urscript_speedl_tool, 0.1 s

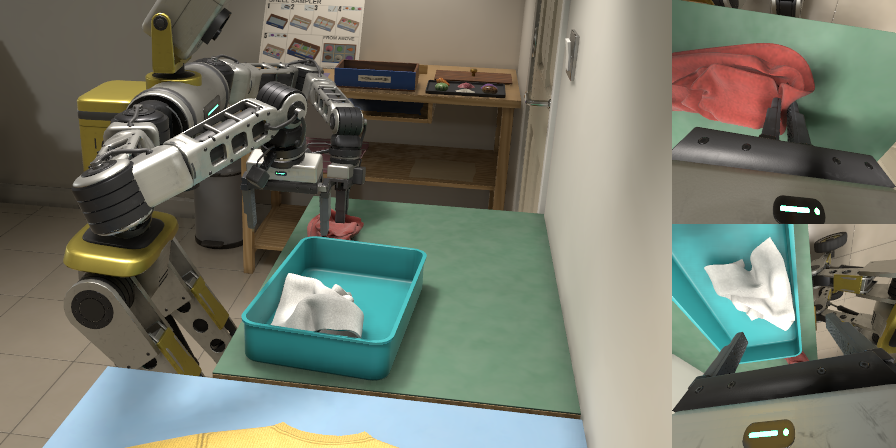R -67 497 1239, 4 98 21, -98 0 19, 110. L 26 656 1678, -3 99 -15, 25 15 96, 11. Base. Camera 1473, 1 37 93, 100 -2 0

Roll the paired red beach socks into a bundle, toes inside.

speedl(in_tool([0.000, 0.000, 0.000, 0.00, 0.00, 0.00]), a=5) # right
rq_move(1) # right
speedl(in_tool([-0.009, -0.002, 0.001, -0.04, 0.07, -0.03]), a=5) # left
rq_move(243) # left
set_base([0.000, 0.000, 0.00])
